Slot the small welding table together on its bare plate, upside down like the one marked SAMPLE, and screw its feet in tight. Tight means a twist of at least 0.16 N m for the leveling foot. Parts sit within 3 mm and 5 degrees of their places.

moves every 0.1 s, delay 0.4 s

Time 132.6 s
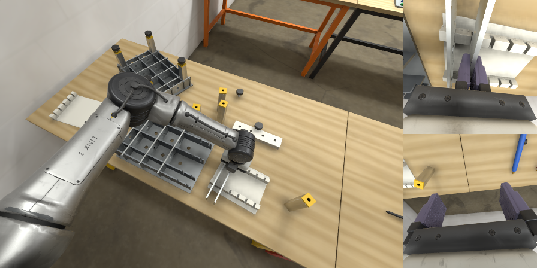C560 R633602262500600500592500461094e623524188 L529662305501600501587500450005e456580318 E523560

L456503522499498500500e457496503
L457505522499497501500
L459503521
L466503518500498500500
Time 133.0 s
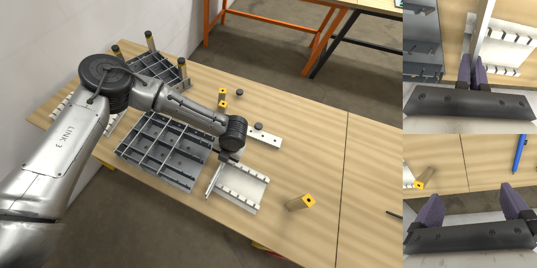C560 R633603262500600500592500461094e623524188 L518651311500600501588500452005e444572321 E523560

L474502513
L486500507
hold
hold
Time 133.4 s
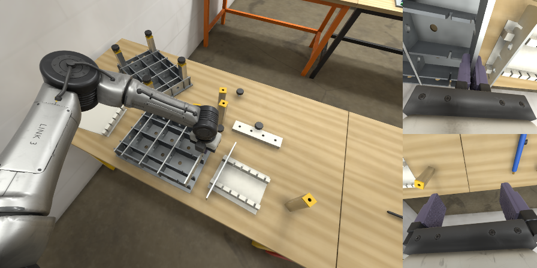C560 R633602262500600500592500461094e622523188 L500652320500600500589500455005e426570321 E523560

hold
hold
L500503500499499501500
L500507500e504502500
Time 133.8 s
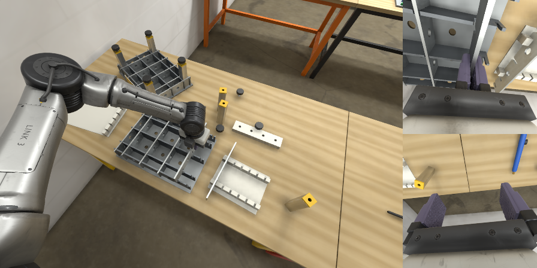C560 R633602262500600500592500461094e622523188 L493653324501600500590500456005e419571320 E523560

Re501499501 L500509500e504503500
L500510501499500500500e502506500
L499513500e502510500
L500512500e503506500
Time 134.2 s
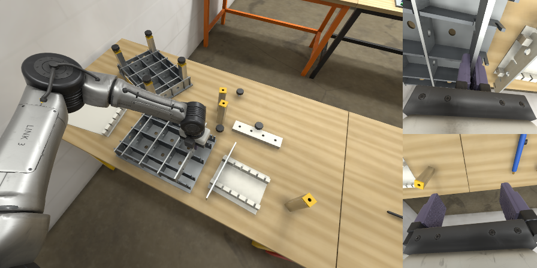C560 R633602262500600500592500461094e622523188 L493654324500600500590500456005e420571320 E523560

L500514500e504507500
L500513500e505507500
L500513500
L500512500
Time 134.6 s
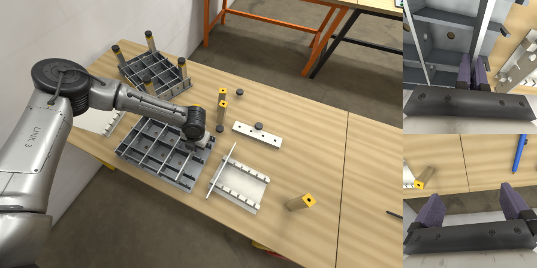C560 R633602262500600500592500461094e623524188 L493659324500600500590500457005e421574321 E523560

L500511500
L500508500
L500504500
hold
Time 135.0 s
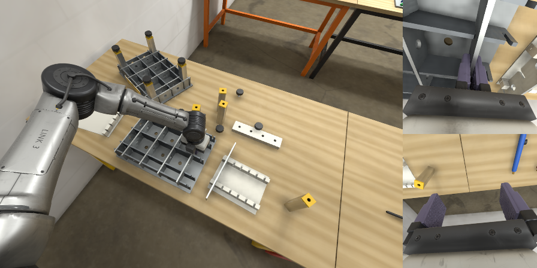C560 R633603262500600500592500461094e623524188 L493666324500600499590500457005e423578320 E523560

hold
L500503500500500500515
L500503500500500500513
hold
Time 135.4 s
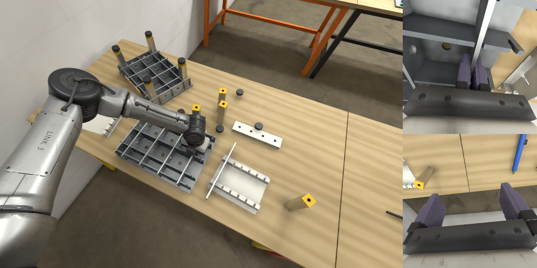C560 R633603262500600500592500461094e623524188 L493670324500600499590500457005e423580320 E523560

hold
hold
hold
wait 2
L500482500
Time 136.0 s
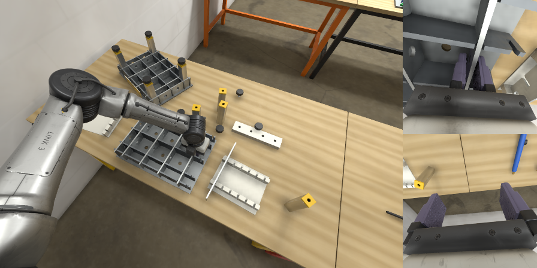C560 R633603262500600500592500461094e623524188 L493670324500600499590500457018e423581320 E523560

L501465499
L508457496e500473502
L519461491500501500500
L534475483500502500500
L545492478500503500500
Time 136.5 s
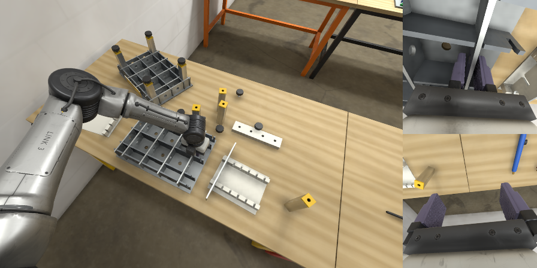C560 R633603262500600500592500461094e623524188 L493668324500600499590500457018e423579320 E523560

L549501475500503500500
L548502476500503500500e550504497
L540502480500503500500
L530502486
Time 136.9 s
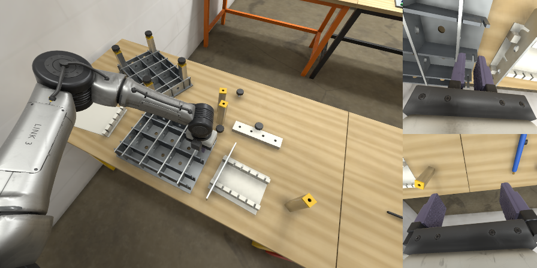C560 R633602262500600500592500461094e623524188 L501652320500600500589500455018e427570321 E523560

L516501492
L505500497
hold
hold
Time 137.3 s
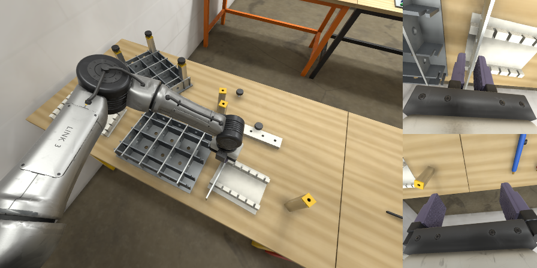C560 R633602262500600500592500461094e622524188 L520652310500600500587500451018e447572320 E523560

hold
L495512503
L490523505
L491527504
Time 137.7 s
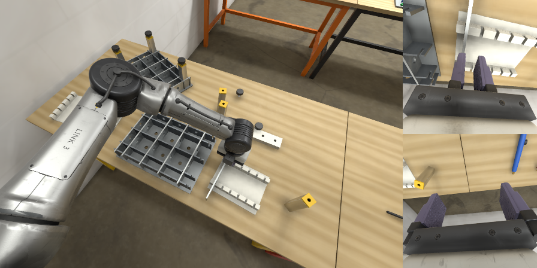C560 R633602262500600500592500461094e623524188 L525653308500600500587500451018e451573320 E523560

L497523502
L501518500
L501514500e505506498
L500510500
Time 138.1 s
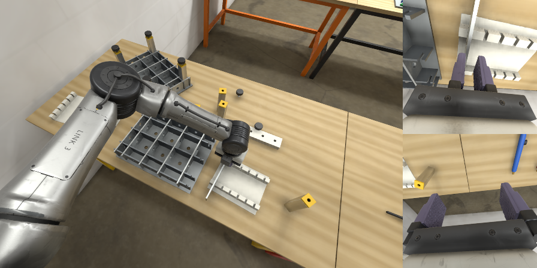C560 R633602262500600500592500461094e623524188 L523656309500600500587500451018e449577320 E523560

L500507500
hold
hold
L500500500500500500482
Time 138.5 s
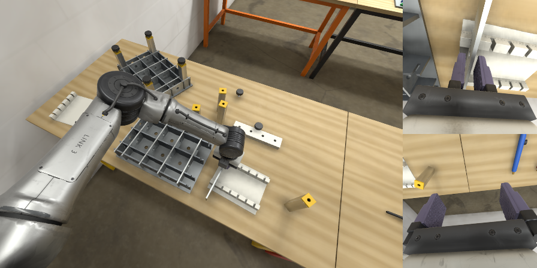C560 R633603262500600500592500461094e623524188 L522666309500600500587500451018e450582319 E523560

hold
hold
hold
hold
hold
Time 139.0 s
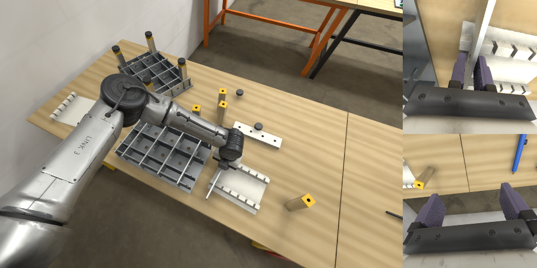C560 R633603262500600500592500461094e623524188 L522668309500600500587500451018e451583319 E523560

hold
hold
L500483500
L498467501
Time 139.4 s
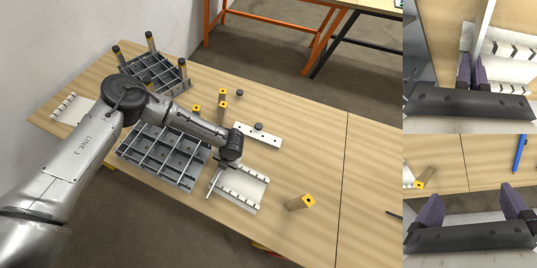C560 R633603262500600500592500461094e623524188 L522668309500600500587500451005e451583319 E523560

L491459506
L480462511500499500500e474472506
Re499501500 L467478517500497500500e466481505
L458496520499496501500e459493503
L462505519499496500500e465499500
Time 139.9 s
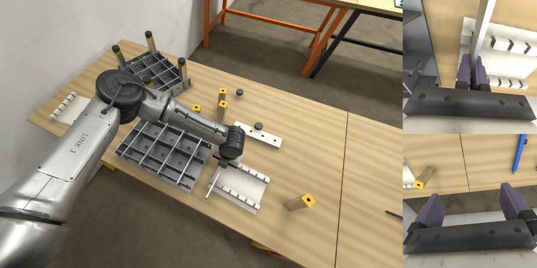C560 R633603262500600500592500461094e623524188 L522662309500600500587500451005e449579320 E523560

L472505514500497500500
L486501507
hold
L500498500
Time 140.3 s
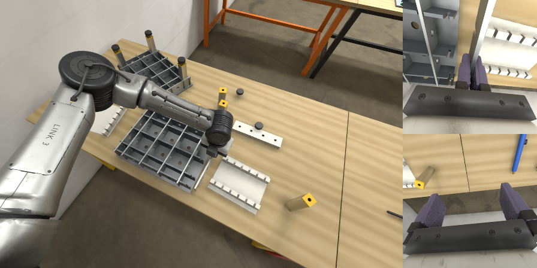C560 R633601262500600500592500461094e622523188 L509651316500600500589500454005e435570321 E523560

hold
hold
hold
hold
